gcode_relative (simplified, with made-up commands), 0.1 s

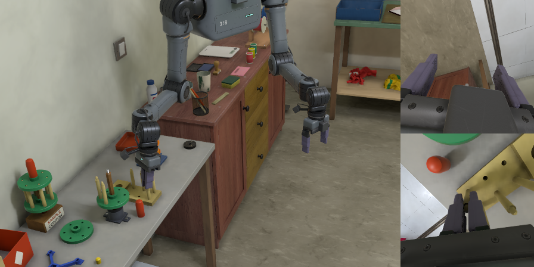R 218 -565 87, 0 -17 -99, -100 0 0, 11. L 459 61 97, 0 0 -100, 0 -100 0, 94. Base. Camera 1514 -1219 1092, -71 50 -49, 60 79 -7

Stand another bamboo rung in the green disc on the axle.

T1 G91 G1 X0.0 Y0.0 Z8.0 A0.0 B0.0 C0.0 S0.0
